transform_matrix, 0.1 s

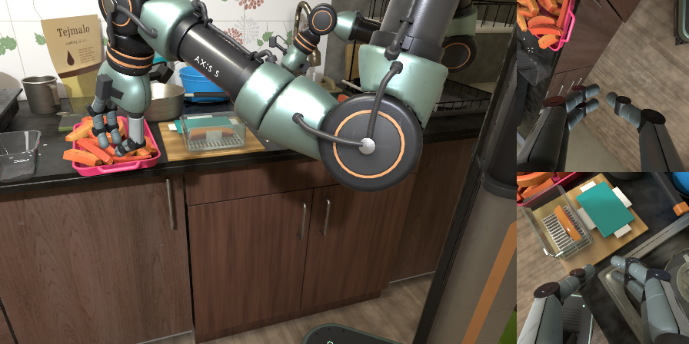R 433 -272 958, 54 8 -84, 15 -99 0, 22, tips 0 -20 145, 12 19 146, -12 19 147. L 504 261 997, 41 -12 -91, -87 25 -42, 9, tips 0 13 145, 12 -13 147, -12 -13 147. Base. Camera 97 699 1238, 31 -83 -46, -93 -36 3
right matrix: 0.832 0.147 0.535 0.433 0.125 -0.989 0.076 -0.272 0.541 0.003 -0.841 0.958; gripper: 0.022; thumb: 0.000 -0.020 0.145; index: 0.012 0.019 0.146; middle: -0.012 0.019 0.147
left matrix: -0.279 -0.870 0.406 0.504 -0.960 0.252 -0.119 0.261 0.002 -0.424 -0.906 0.997; gripper: 0.009; thumb: 0.000 0.013 0.145; index: 0.012 -0.013 0.147; middle: -0.012 -0.013 0.147
base: 0.000 0.000 0.000

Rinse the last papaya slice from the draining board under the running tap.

right matrix: 0.831 0.146 0.536 0.433 0.125 -0.989 0.077 -0.273 0.541 0.003 -0.841 0.957
left matrix: -0.278 -0.870 0.407 0.503 -0.960 0.252 -0.118 0.261 0.000 -0.424 -0.906 0.997; index: 0.012 -0.012 0.147; middle: -0.012 -0.012 0.147
base: 0.016 -0.022 -0.115
